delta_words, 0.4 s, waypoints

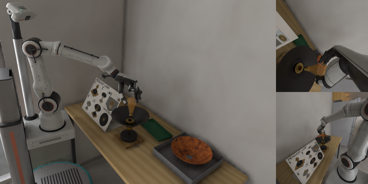R 1 600 1154, 27 82 -50, 88 0 48, 53, tips 21 28 177, 34 101 178, 9 103 178, -14 61 79, -31 59 72. Camera 905, 3 42 91, 100 -8 0

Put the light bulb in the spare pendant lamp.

R left 4 down 24 tipaway 0 close 14t501518497i499491499m500492498r500500500l501500500
